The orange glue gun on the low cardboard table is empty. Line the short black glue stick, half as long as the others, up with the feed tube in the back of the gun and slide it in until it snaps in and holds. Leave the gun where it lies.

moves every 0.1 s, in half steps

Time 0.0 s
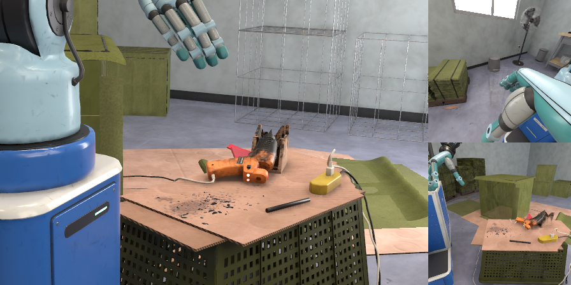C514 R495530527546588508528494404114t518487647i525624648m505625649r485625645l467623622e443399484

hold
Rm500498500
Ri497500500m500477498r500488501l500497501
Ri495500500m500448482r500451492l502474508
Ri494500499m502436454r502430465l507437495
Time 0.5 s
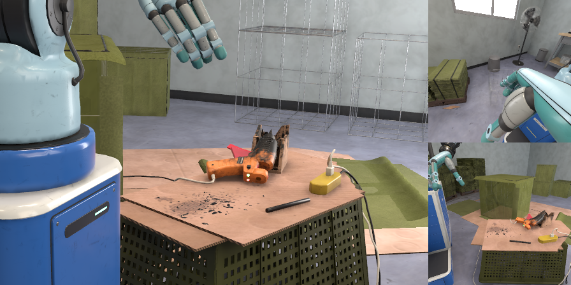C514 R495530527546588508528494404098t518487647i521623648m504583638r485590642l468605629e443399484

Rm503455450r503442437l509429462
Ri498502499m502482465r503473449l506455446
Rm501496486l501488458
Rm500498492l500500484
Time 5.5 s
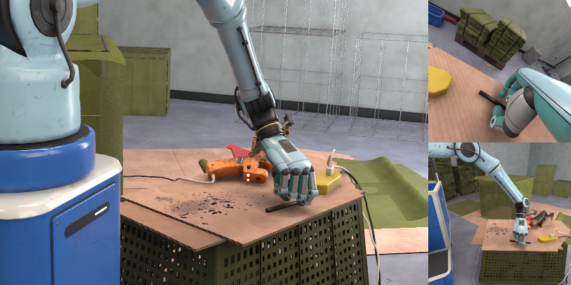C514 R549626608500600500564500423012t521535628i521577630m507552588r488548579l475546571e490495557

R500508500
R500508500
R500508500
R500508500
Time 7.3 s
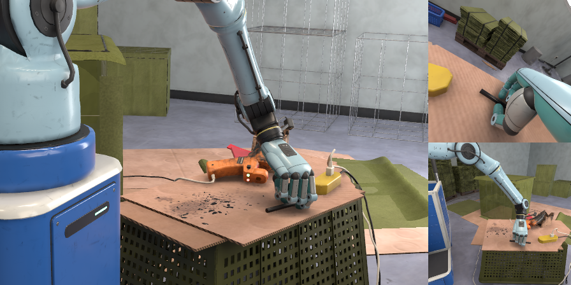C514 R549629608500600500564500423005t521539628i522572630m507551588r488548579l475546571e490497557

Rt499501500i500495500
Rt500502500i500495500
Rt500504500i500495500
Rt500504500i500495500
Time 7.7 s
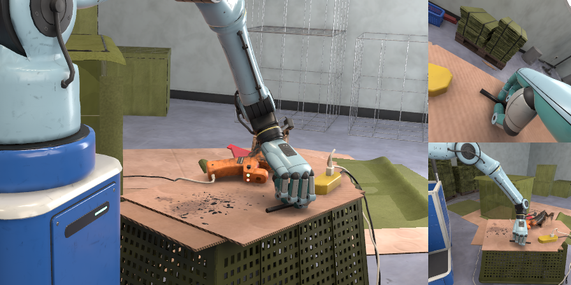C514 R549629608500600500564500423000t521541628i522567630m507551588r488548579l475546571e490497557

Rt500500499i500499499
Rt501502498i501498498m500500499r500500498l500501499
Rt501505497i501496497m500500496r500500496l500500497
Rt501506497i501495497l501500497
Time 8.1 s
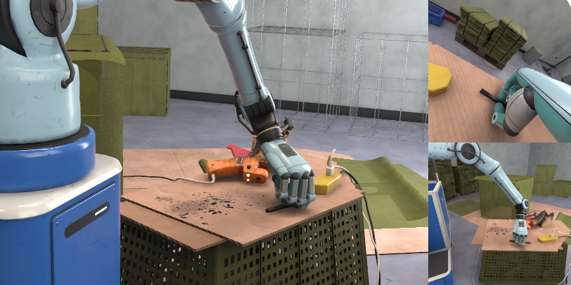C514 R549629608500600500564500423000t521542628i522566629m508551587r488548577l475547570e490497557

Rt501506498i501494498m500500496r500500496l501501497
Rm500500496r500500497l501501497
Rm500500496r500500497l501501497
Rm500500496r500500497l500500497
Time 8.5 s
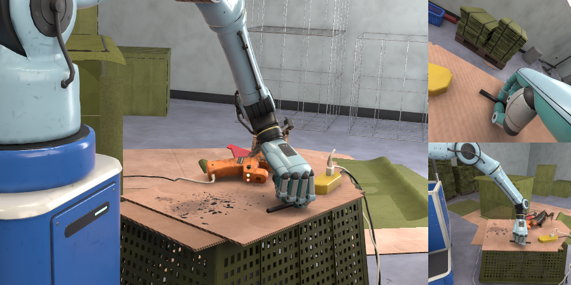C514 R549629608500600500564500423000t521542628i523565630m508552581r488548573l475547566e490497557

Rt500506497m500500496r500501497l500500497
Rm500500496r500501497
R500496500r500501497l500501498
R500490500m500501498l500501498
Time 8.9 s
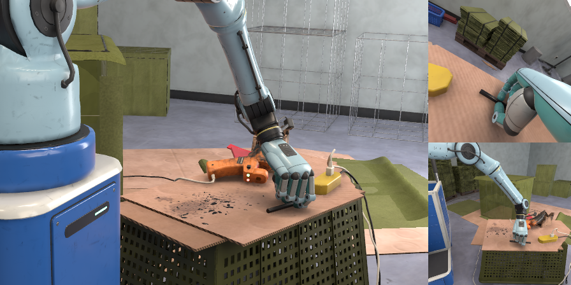C514 R549629608500600500564500423000t521542628i523565630m508552577r489548569l475548563e490497557

R496476501502496499500r499501498
R491460505503488497500
R479450512506478498500t501506498m500501499r499502499l500501499
R462448524509468495500
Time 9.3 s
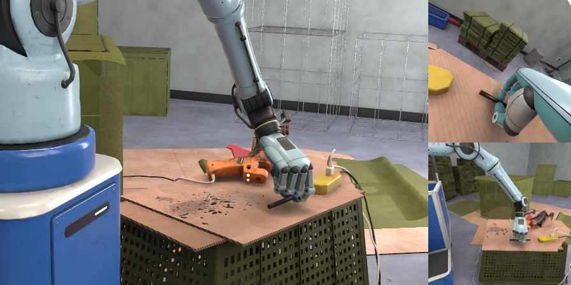C514 R547624608501600502568500427000t520543628i523565630m508553575r488549567l474549561e489491556

R449456530510462494500
R442468536512458493500
R440478540512456493500
R438492542512456493500
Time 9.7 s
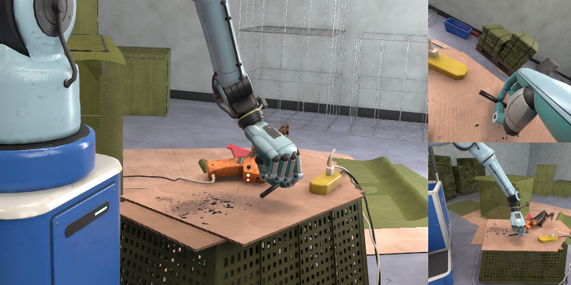C514 R539618614503600508583502444000t520543628i523565630m508553575r488550567l474550561e481480556

R438504547512456493500
R439518551512456493500
R446528554512460495500
R463536549510470497500
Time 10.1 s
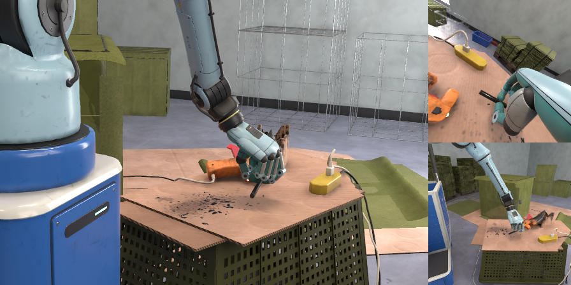C514 R530619622505599515594501465000t520543628i523565630m508553575r488550567l474550561e475478557

R480538538506480498500
R492536528
R500526518
R501520510
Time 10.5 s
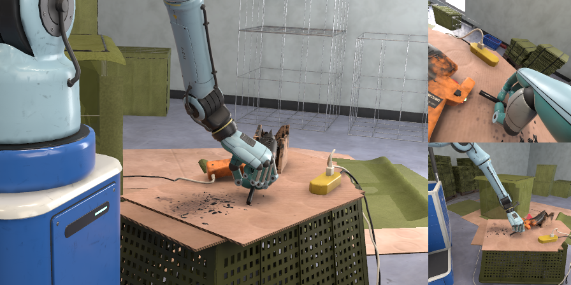C514 R527625628504598518596501474000t520543628i523565630m508553575r488550567l474550561e473483559

R501514504
hold
hold
hold
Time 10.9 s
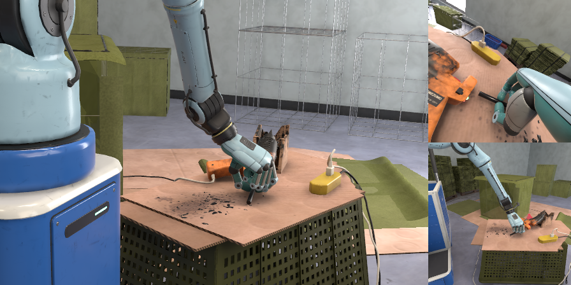C514 R527627628504598518596501474000t520543628i523565630m508553575r488550567l474550561e473485559

hold
R502498506500502500500
R503498513497504500500
R505498519t502505498i501494497r500501499
R505500519497504500500
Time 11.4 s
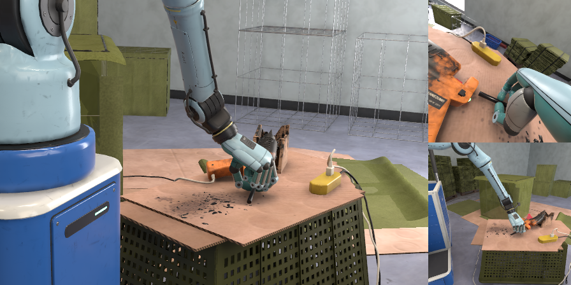C514 R527627630504598517596501472000t520543628i523565630m508553575r488551567l474550560e473486560

R505500519
R503500516
R502500512502500499500
R502496512504500499500
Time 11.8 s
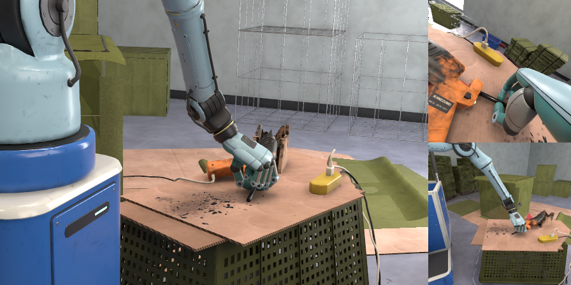C514 R528627632505599517596500471000t521542628i523565630m508553575r488551566l474550560e473488561

R503496513
R503498513
R503500510503500500500
R501500504
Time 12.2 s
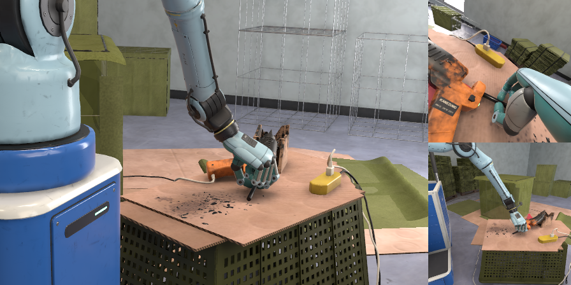C514 R529627634505598518596501471000t521542628i523565630m508553575r488551566l474550560e473489561

hold
hold
Rt501504498i500496497
Rt500501499i500498499
Rt500499500i500501500
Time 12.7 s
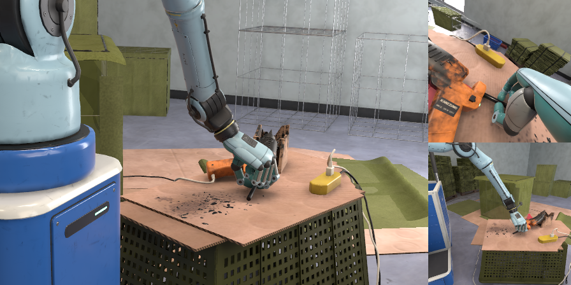C514 R529627635505598519596501471000t521542628i522565630m508553575r488551566l474550560e473489561

hold
Rt500499500i500501500
Ri500501500
Rt500497500i500503500
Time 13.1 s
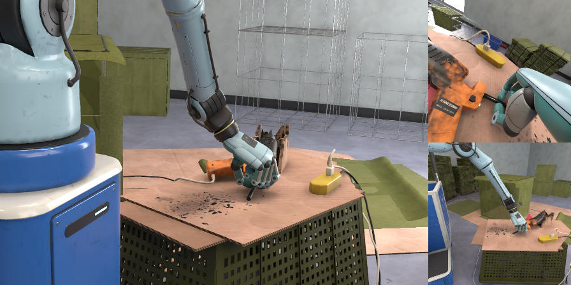C514 R529627635505598519596501471002t521540628i522567630m508553575r488551566l474550560e473489561

Rt500494500i499508499m500499504r500498503l501498502
Rt500496500i499506500m500499507r500499505l500499504
Rt500499500i499504500m500500507r500496506l501497505
R500498500t500502500m500500507r500499507l501499506
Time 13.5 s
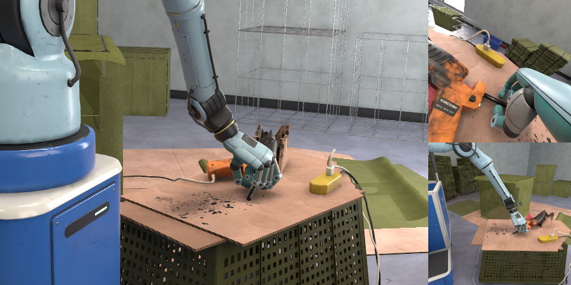C514 R529627635505598519596501471009t521536628i521574630m508552581r488549571l474548564e473489561

R499486496497500500500m500499506l500500504
R498474491496498501500t500501500r500501504l500500504
R495466478484496503500m500500503
R490464466474496506500r500500502
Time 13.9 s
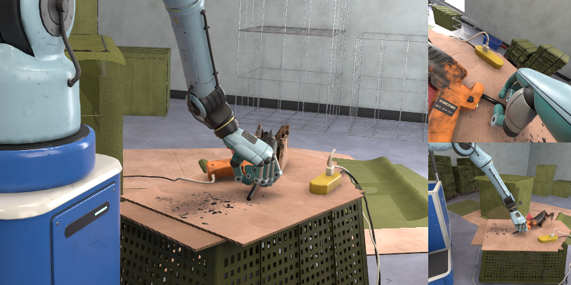C514 R528624633504599516596500472007t521538628i521574630m508551587r488548577l474547570e473486560

R488472461470496507500r500499502l501500501
R488482461472496508500
R492492472481496505500
hold
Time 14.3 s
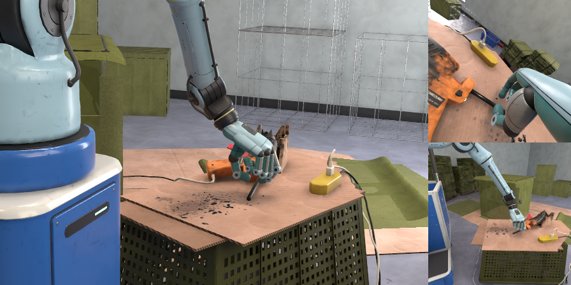C514 R526620627501600502597500474007t521538628i521574630m508552588r488547579l475547570e473482560

hold
hold
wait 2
Rt500499501i500501502m500500501
Rt500491510i499511512m499501511
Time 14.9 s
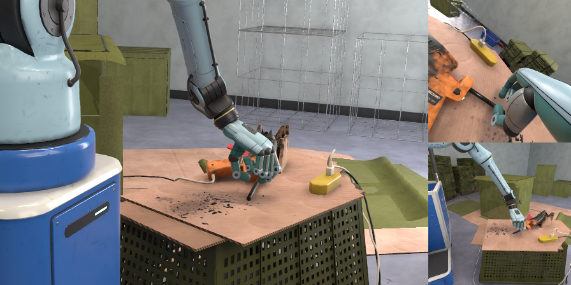C514 R526620626500600500597500475008t521538628i521575630m508552588r488547579l475547570e473482560

Rt500475519i500528519m498517541
Rt500463518i503541515m497550556
Rt500461508i504535505m499566544
Rt498475500i507519499m501547518
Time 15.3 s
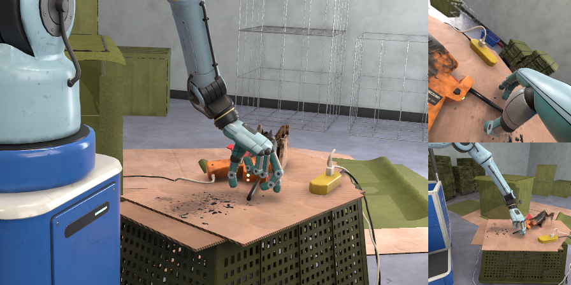C514 R526620626500600500597500475090t521500649i523618650m505597647r488547579l475547570e473482560

Rt497487498i505507499m503526502
Rm502512500
hold
Rm500503500
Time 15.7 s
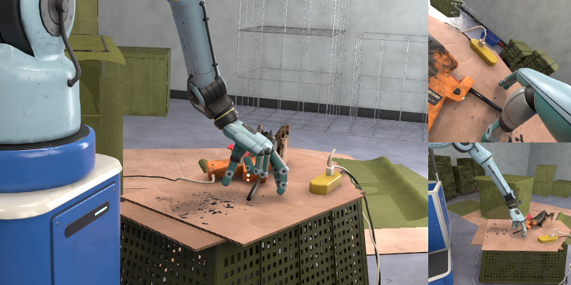C514 R526620626500600500597500475114t518487647i528623649m507624649r488547579l475547570e473482560

Rt500503501i500498500m500495500
Rt500507501i500495500m500491500
Rt500510501i501493500m500488500
Rt500511501i501494499m500489500
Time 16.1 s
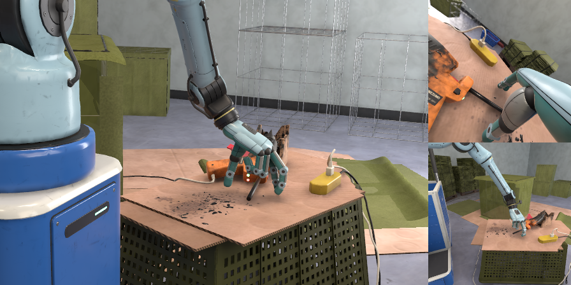C514 R526620626500600500597500475103t518494648i528615651m507616649r488547579l475547570e473482560

Rt500510500m500489500
Rt500510500i500495499m500489500
Rt500510500i500493500m500489500
Rt500510500i500491500m500489500
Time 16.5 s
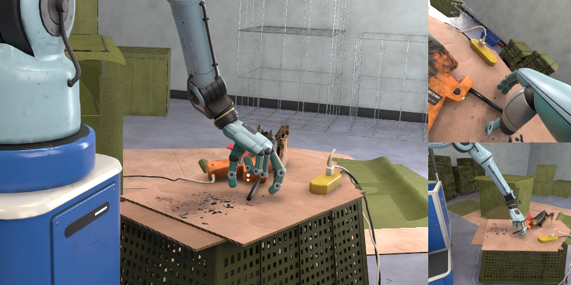C514 R526620626500600500597500475079t518507648i528607650m507601649r488547579l475547570e473482560

Rt500510500i500490500m500490500
Rt500509500i500491500m500490500
Rt500509500i500491500m500489500
Rt500509500i500490500m500489500
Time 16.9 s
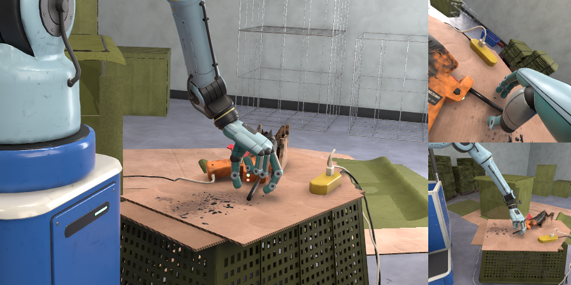C514 R526620626500600500597500475055t518519648i528595650m507588649r488547579l475547570e473482560

Rt500509500i500489500m500489500
Rt500510500i500489500m500495500
Rt500511500m500495500
Rt500504500i500493500
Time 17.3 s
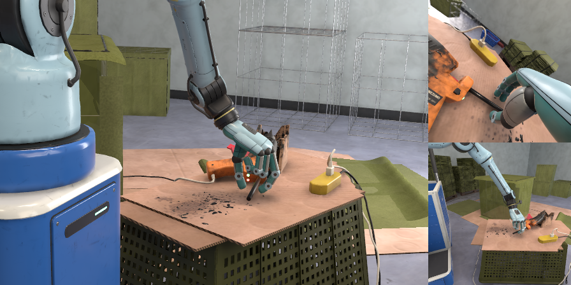C514 R526620626500600500597500475031t518531649i528582650m507578649r488547579l475547570e473482560

Rt500504500i500494500
Rt500504499i500496499m500498499r500500499
R500502500t500503499m500500499r500501500
R500506500t500501500
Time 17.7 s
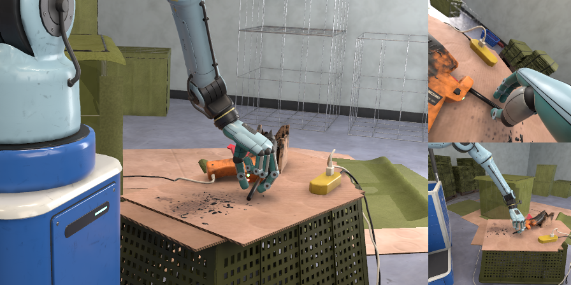C514 R526620626500600500597500475022t518536648i528576649m507575649r488548578l475547570e473482560

R500510500m500501500
R502512499
R502514499501502502500
R502514499
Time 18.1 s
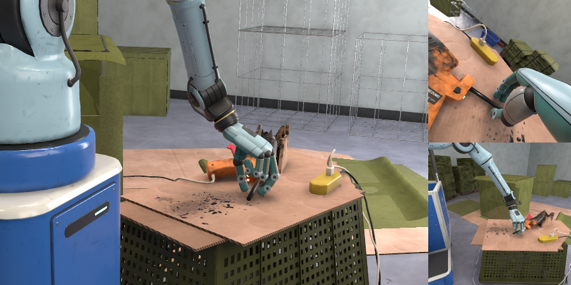C514 R526622626500600500597500475023t518535648i528576649m507576649r488548579l475547571e473484561

R500510500
R500506500500500500500
hold
hold
Rt500505500i500498501m500498501
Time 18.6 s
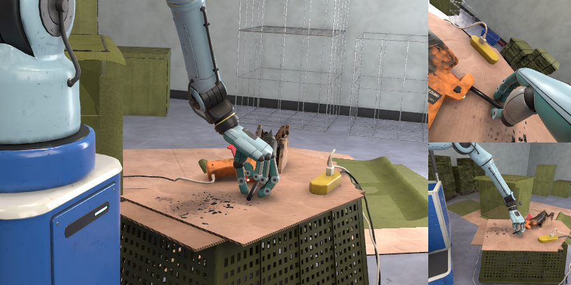C514 R527623626499600500597501474023t518535648i528576649m507576649r488548579l475547571e474485561

Rt500506500i500496501m500496501
Rt500506500i500495500m500495500
Rt500506499i500493499m500494499
Rt500505500i500493500m500494500
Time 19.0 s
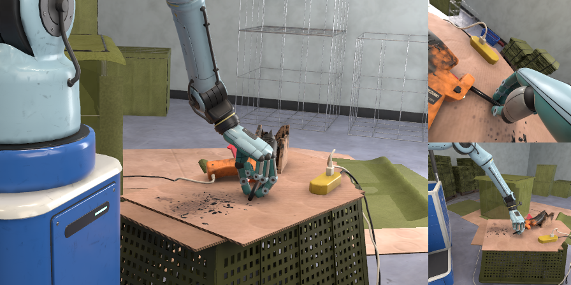C514 R527623626500600500597501474010t518541648i528570649m507570649r488548579l475547571e474485561

Rt500505500i500494500
Rt500500499i500494500m500501500
Rt501509497i499496498m500496498r500500499
Rt502523491i497490495m499490494r500500497l500500498
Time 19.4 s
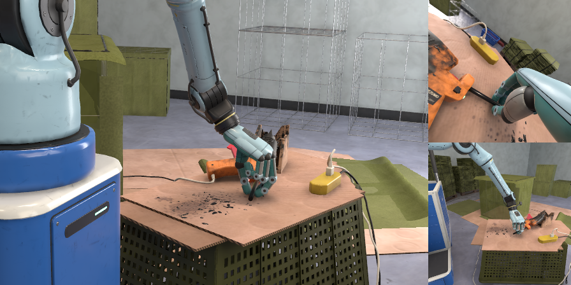C514 R527623626500600500597500474007t518543648i529567650m507568649r488548578l475547570e474484561

Rt504536484i496484492m499483492r500500496l501500497
Rt505537482i496482492m499483491
Rt505536483r500500497l501501497
Ri496481492m499483491r500500497l501501497
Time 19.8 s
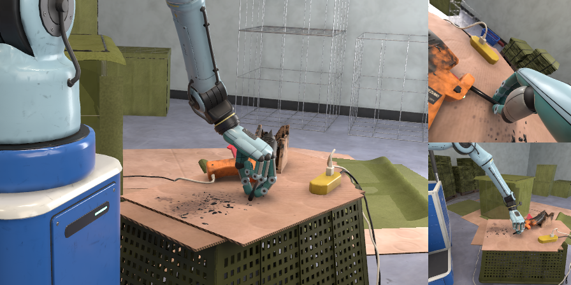C514 R527623626500600500597500474004t517545647i528567649m508568648r488548574l475547567e474485561

Rr500500497
Rr500500497l500500497
Rr500501497
R500500500r500501497l500500497
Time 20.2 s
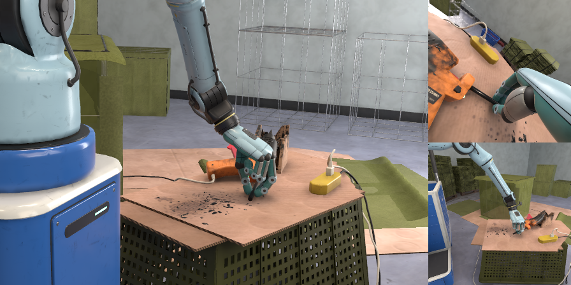C514 R527623626500600500597500474004t518545647i527567649m509567648r489548570l475548563e474485561

R497498497506500498500
R495496497510500497500r499501497l500501498
R495494497515502496500
R496492498515502496500
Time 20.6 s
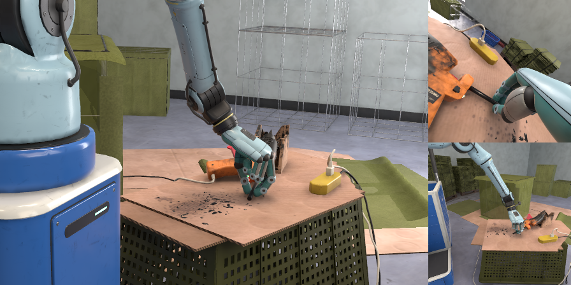C514 R526623625501600505596500474004t518545647i527567649m509567648r488549567l474549561e473483560

R496492498515502496500r500502499l500501499
R497492500513502497500
R497492503513502497500
R497492505513502497500
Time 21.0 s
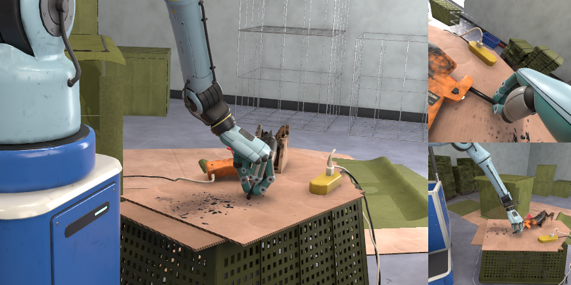C514 R526622626503599511596500473004t518545647i527567649m509567648r488551567l474549560e472480559

R498492510513504497500
R500492513513504497500
R502494514512504498500
R501492517510504497500
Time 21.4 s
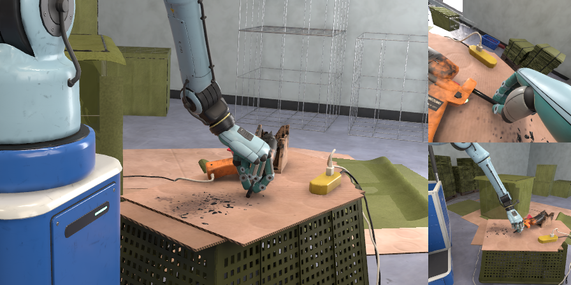C514 R526621628505598519596501471004t518545647i527567649m509567648r488551567l474549560e472480558

R503492519
R504492520
R505492519502498499500
R505494519500496500500
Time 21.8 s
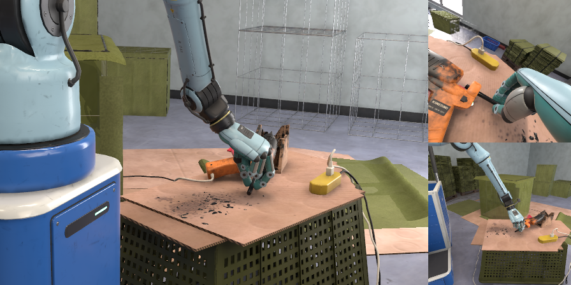C514 R526620631506598521596500470004t518545647i527567649m509567648r488551567l474549560e472480559

R506494516
R504496515498496501500
hold
hold
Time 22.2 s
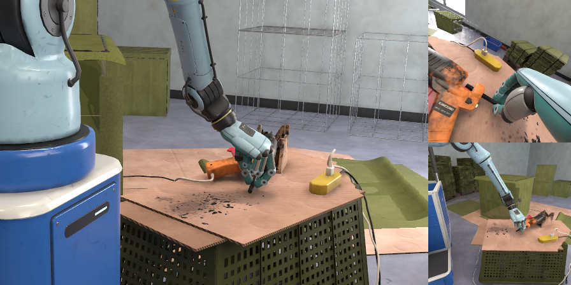C514 R527620633505598520596501472004t518545647i527567649m509567648r488551567l474549560e472481559

R501498502
hold
R500498500
hold
R500498500
R501496504498498501500
R501496507496498501500
R502496512
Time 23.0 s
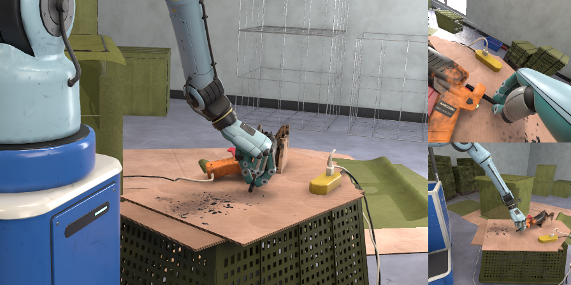C514 R527619634504598519596501473004t518545647i527567649m509567648r488551567l474549560e472481559

R502496512
R502496512
R503496510
R503496510
